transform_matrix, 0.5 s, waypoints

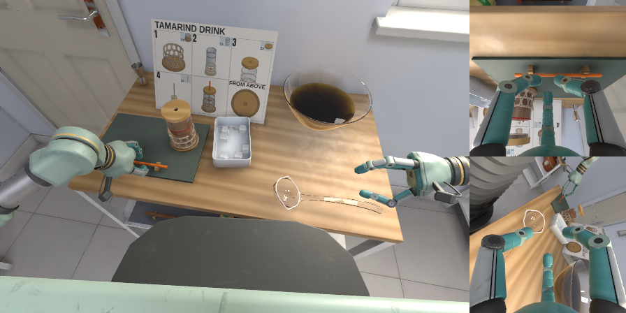R 365 -284 166, 8 92 -38, 88 12 46, 55, tips 0 -35 147, 31 18 147, -31 18 147. L 435 304 71, 46 -6 -89, -34 91 -23, 25, tips 0 21 147, 17 -10 147, -17 -10 146. Base. Head 3 56. Camera 95 3 629, 56 3 -83, 5 -100 0
right matrix: -0.467 0.881 0.075 0.365 0.369 0.117 0.922 -0.284 0.804 0.458 -0.380 0.166; gripper: 0.055; thumb: 0.000 -0.035 0.147; index: 0.031 0.018 0.147; middle: -0.031 0.018 0.147
left matrix: -0.823 -0.338 0.456 0.435 -0.406 0.912 -0.055 0.304 -0.397 -0.230 -0.888 0.071; gripper: 0.025; thumb: 0.000 0.021 0.147; index: 0.017 -0.010 0.147; middle: -0.017 -0.010 0.146
base: 0.000 0.000 0.000
head: 0.049 0.972

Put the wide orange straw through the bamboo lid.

right matrix: -0.467 0.881 0.075 0.365 0.370 0.117 0.922 -0.284 0.804 0.458 -0.380 0.166; thumb: 0.000 -0.036 0.147
left matrix: -0.823 -0.338 0.456 0.456 -0.406 0.912 -0.055 0.301 -0.397 -0.231 -0.888 0.031; index: 0.018 -0.010 0.147; middle: -0.018 -0.010 0.146
